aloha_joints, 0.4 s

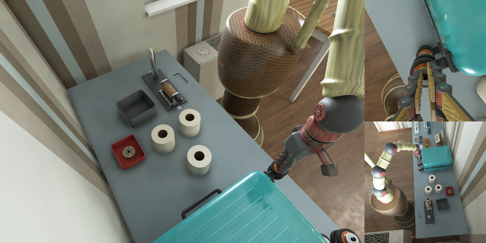R joints -68 31 27 77 0 45 163, 278 603 217, -1 -1 -100, 99 -10 -1, 8. Torso joints 321. Base. Camera 652 736 828, -17 -54 -83, -95 32 -2
[-1.180, 0.549, 0.476, 1.341, 0.004, 0.780, 2.851, 0.06, 0.321, 0.000, 0.000, 0.000]

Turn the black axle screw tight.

[-1.180, 0.549, 0.477, 1.340, -0.001, 0.772, 2.906, 0.17, 0.321, 0.000, 0.000, 0.000]
